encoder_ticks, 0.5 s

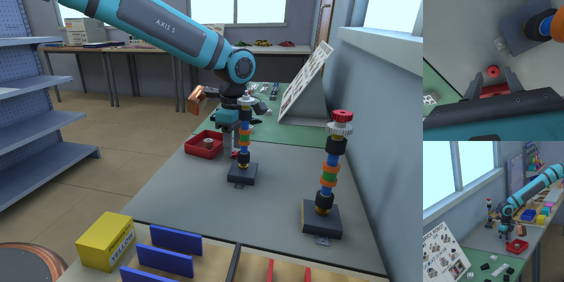R joints -43 18 100 0 62 -122, 602 496 30, 0 0 -100, -27 -96 0, 48. Camera 725 -127 351, -26 87 -43, 96 28 -2
1564,2250,3186,2046,2753,665,48

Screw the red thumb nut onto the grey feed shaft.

1565,2257,3195,2046,2736,665,48
